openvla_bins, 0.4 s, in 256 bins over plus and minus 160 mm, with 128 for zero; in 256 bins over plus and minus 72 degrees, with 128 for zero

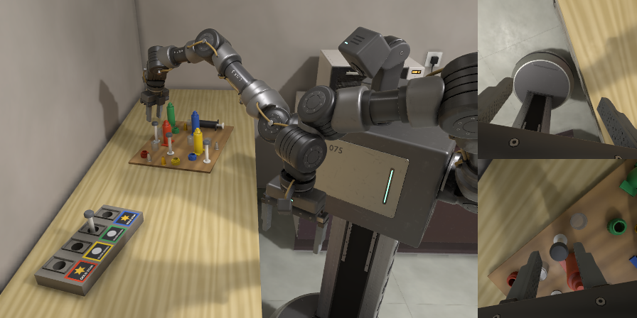R -352 -175 1551, -18 78 60, 62 -38 69, 42. L 111 161 791, -1 87 49, -81 -29 50, 110. Base. Camera 742, 1 -87 -49

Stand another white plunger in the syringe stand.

128 147 138 128 128 128 98 128 128 128 128 128 128 255 128 128 128
